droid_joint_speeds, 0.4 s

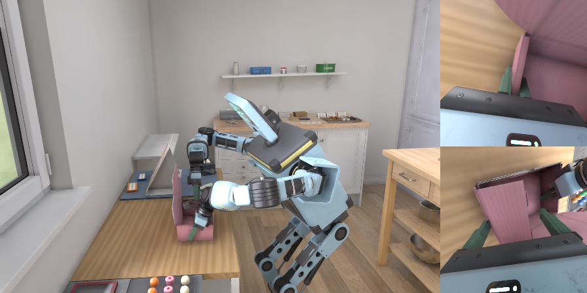R joints 136 42 -103 115 -81 51 -93, 498 -68 902, 16 51 -85, 24 81 53, 104. L joints 136 32 -115 109 -114 57 -110, 574 112 822, 46 -12 -88, -29 -96 -1, 9. Torso joints 323. Base. Camera 821 1338 1567, -29 -92 -27, -95 31 -3

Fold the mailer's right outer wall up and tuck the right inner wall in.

[-0.19, 0.31, 0.08, 0.17, -0.07, -0.36, -0.15, 0.22, 0.00, 0.00, 0.00, 0.00, 0.00, 0.00, 0.00, 0.93, 0.000, 0.000, 0.000, 0.000]
